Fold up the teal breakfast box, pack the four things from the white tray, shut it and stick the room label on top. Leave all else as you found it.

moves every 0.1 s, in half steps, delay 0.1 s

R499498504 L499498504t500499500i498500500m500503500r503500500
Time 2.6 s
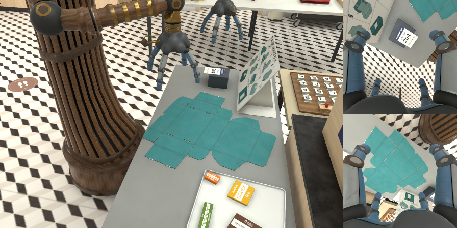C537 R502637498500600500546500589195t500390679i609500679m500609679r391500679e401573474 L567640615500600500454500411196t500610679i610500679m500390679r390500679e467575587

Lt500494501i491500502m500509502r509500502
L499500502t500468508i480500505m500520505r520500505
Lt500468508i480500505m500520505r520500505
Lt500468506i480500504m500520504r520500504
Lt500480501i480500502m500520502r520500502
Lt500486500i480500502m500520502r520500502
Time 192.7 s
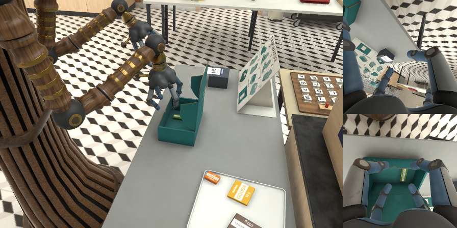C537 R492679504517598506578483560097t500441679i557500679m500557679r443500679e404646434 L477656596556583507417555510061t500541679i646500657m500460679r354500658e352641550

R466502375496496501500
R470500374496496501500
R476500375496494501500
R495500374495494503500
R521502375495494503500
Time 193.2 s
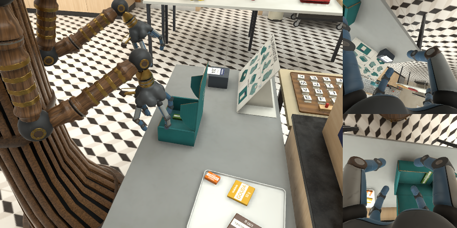C537 R484679470517599505575484565109t500436679i564500679m500564679r436500679e384646425 L477656595555583507417555510061t500541679i646500657m500460679r354500658e353641550

R550502385495494505500
R570502395496496505500
R581502402496496505500
R582500404497494503500
R582498404497494503500
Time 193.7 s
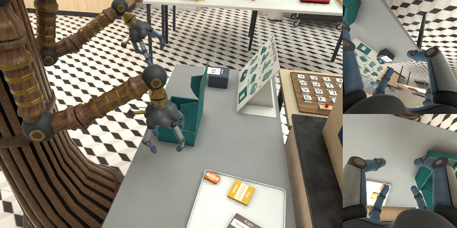C537 R501680440512599503571489569109t500436679i564500679m500565679r436500679e398647426 L478656595555583507417555510061t500541679i646500657m500460679r354500658e353641550

R582500402497496503500
R584500405495496503500
R584500405495494503500
R584500405497494503500
R582502404498496501500e595472493
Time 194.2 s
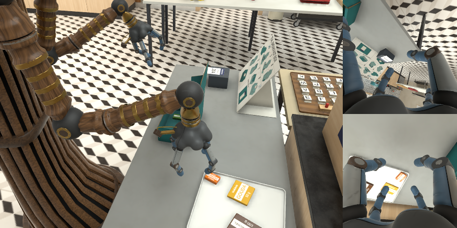C537 R525681413507600502567494574109t500436679i564500679m500565679r436500679e425642425 L477656595555583507417555510061t500541679i646500657m500460679r354500658e352641550

R583504407498496501500
R583508407495496503500
R582510404495494503500
R581514408497494503500
R577520413498496501500
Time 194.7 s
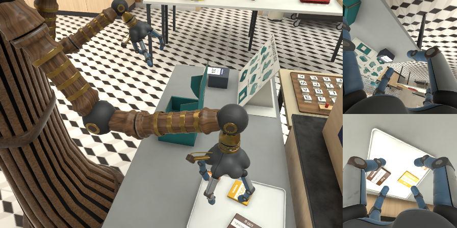C537 R548683387502600502563497577109t500436679i564500679m500565679r436500679e452629418 L477656595555583507417555510061t500541679i646500657m500460679r354500658e352641550

R568526423496496501500
R546534446496496499500
R525538469497496497500
R509526488
R502506499497500497500
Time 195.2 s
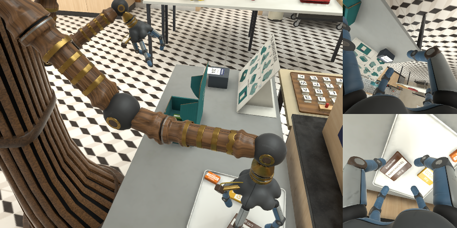C537 R561692371499600502560499580109t500436679i564500679m500565679r436500679e465619409 L478656595555583508417555510061t500541679i646500657m500460679r354500658e352641550

hold
hold
R498500501
hold
R499500502
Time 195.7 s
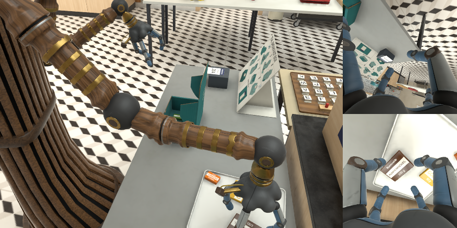C537 R561693371500600500560500580109t500436679i564500679m500565679r436500679e464619410 L477656595555583508417555510061t500541679i646500657m500460679r354500658e352641550

R499498504
hold
R498498501
hold
hold
R499518502
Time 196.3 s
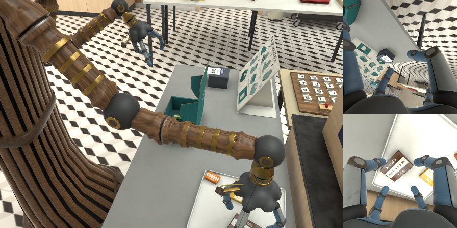C537 R562693372500600500560500580109t500436679i564500679m500565679r436500679e464620410 L477656595555583508417555510061t500541679i646500657m500460679r354500658e352641550

R499536502
R499536502
R499526502
R501514504
R504502507
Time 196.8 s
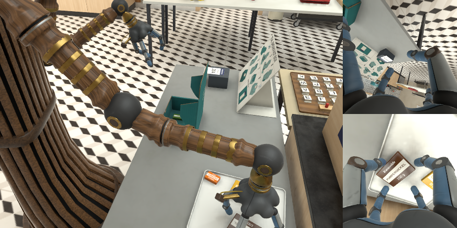C537 R562702372500600500560500580109t500436679i564500679m500565679r436500679e465619409 L478656595555583508417555510061t500541679i646500657m500460679r354500658e352641550

R505496512
R504498509
R498500501
R492502492
R492508492
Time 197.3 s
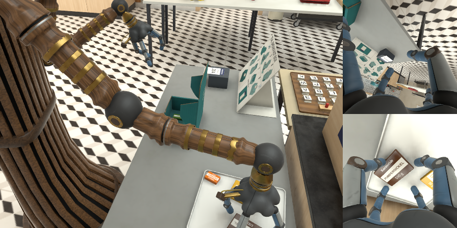C537 R563702373500600500560500580109t500436679i564500679m500565679r436500679e466618410 L477656595555583508417555510061t500541679i646500657m500460679r354500658e352641550

R495512496
R498508501
hold
hold
hold
hold
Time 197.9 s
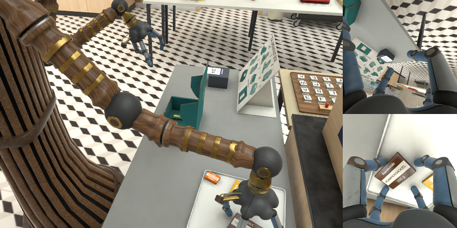C537 R562704373500600500560500580110t500435679i564500679m500565679r436500679e465618409 L477656595555583508417555510061t500541679i646500657m500460679r354500658e352641550

R498498499
Rt500505500i495500500m500495500r505500500
hold
Rt500506500m500495500r505500500
R498500501t500506500i495500500m500495500r505500500
Rt500506499i495500500m500495500r505500500
Rt500506499m500495500r505500500
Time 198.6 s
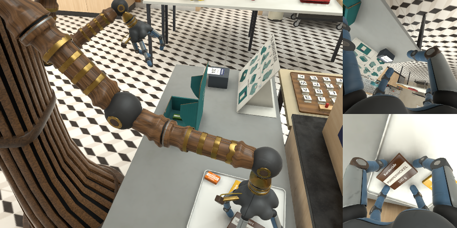C537 R562704373500600500560500580097t500442679i559500679m500559679r441500679e466618409 L477656595555583508417555510061t500541679i646500657m500460679r354500658e352641550

Rt500501500i501500500m500495500r500499500
Rm500495500
Ri501499500m500495500
R498498499m500495500
Rm500495500
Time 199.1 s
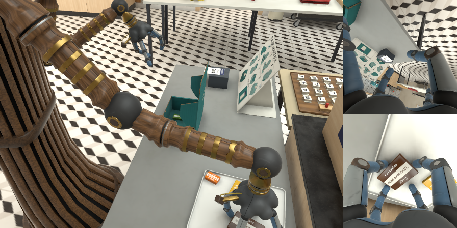C537 R562704373500600500560500580089t500443679i559500679m500551679r441500679e465618409 L477656595555583508417555510061t500541679i646500657m500460679r354500658e352641550

Rm500495500
Rm500495500
Rm500495500
Rm500495500
Rm500495500
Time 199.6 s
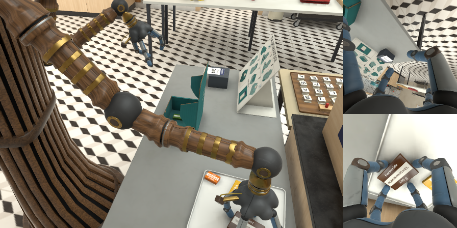C537 R562704373500600500560500580081t500443679i559500679m500544679r441500679e466618409 L477656595555583508417555510061t500541679i646500657m500460679r354500658e352641550

Rm500495500
Rm500495500
Rm500495500
Rm500495500
R498496501m500495500
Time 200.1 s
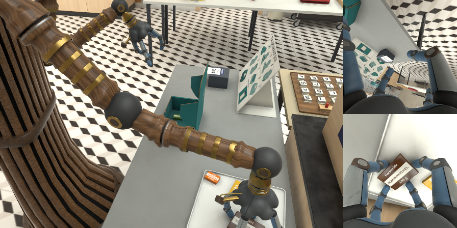C537 R562704373500600500560500580074t500443679i559500679m500537679r441500679e466618409 L477656595555583508417555510061t500541679i646500657m500460679r354500658e352641550

R498492501m500495500
R498486499t500505499i494500499m500495498r506501499
R498478499t500510498i488500498m500490496r512501498
R495464505t500513496i484500496m500486493r516501496
R491444512500502500500r515500496
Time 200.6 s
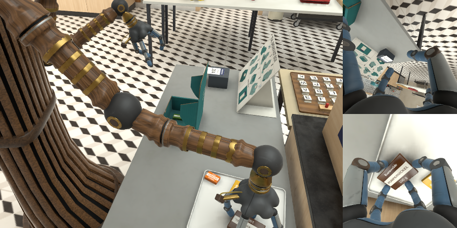C537 R562701373500600500560500580070t500445679i558500679m500535679r442500679e464619410 L477656595555583508417555510061t500541679i646500657m500460679r354500658e352641550

R476436527498506499500t500511497
R453440550499506498500r514499497
R434452569501506498500
R424462581501506496500
R418470588501506496500
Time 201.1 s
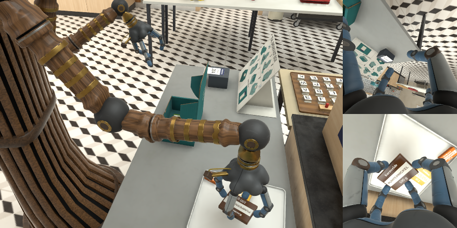C537 R551685385503600499564499576070t500445679i557500678m500534679r443500678e448632419 L477656595555583508417555510061t500541679i646500657m500460679r354500658e352641550

R415478591501506498500
R415484591501506498500
R415490591501506498500
R415494593501506498500
R415498593501506498500
